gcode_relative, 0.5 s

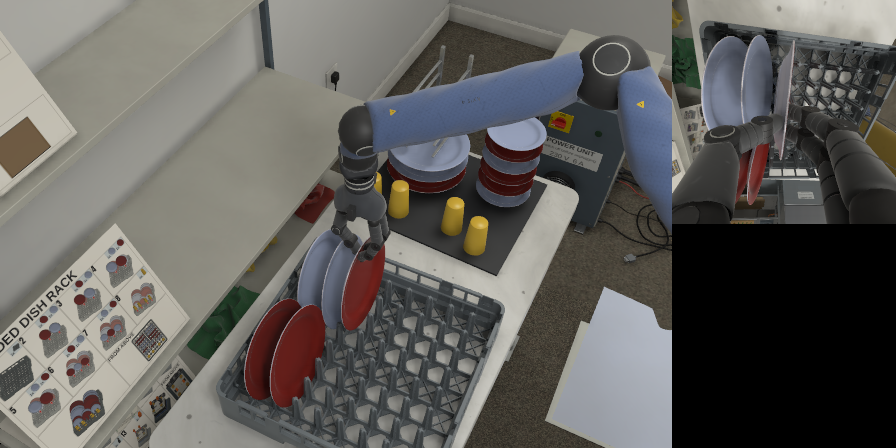R 871 -145 1016, -10 4 -99, -91 -40 8, 0, tips 0 -12 175, 15 9 178, -15 7 178. Base. Camera 168 545 2219, 50 -43 -75, -67 -74 -1

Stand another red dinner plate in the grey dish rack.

G91 G1 X-0.9 Y-0.2 Z-23.2 A0.0 B0.2 C0.0 S0.4
